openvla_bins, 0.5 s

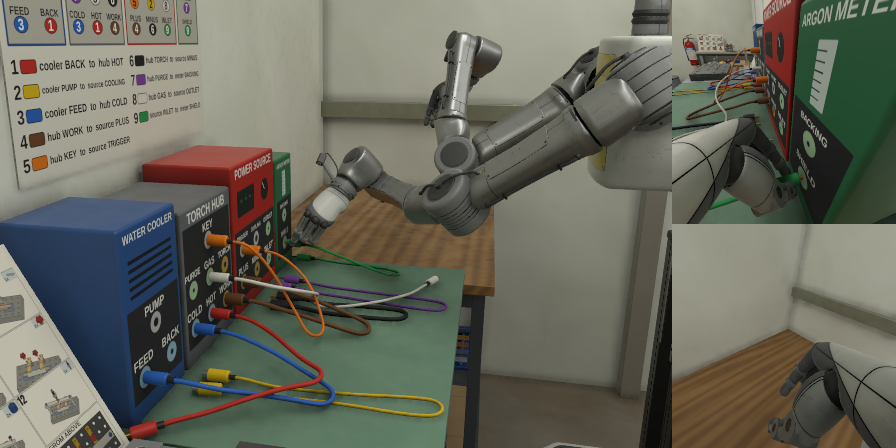R 264 -286 1832, -41 90 13, -21 -23 95, 18, tips 15 27 134, 16 75 136, 7 47 80, -11 43 71. L -93 38 1512, -56 75 36, 22 -29 93, 0, tips 17 -40 133, 18 -65 135, 7 -47 75, -11 -43 67. Base. Camera 507, 0 -96 -27

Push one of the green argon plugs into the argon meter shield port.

128 128 128 128 128 128 43 128 128 128 128 128 128 128 128 128 128 128 128 121 127 130 128 128 128 0 129 122 124 129 133 124 128 128 124 128 127 125 128 128 128
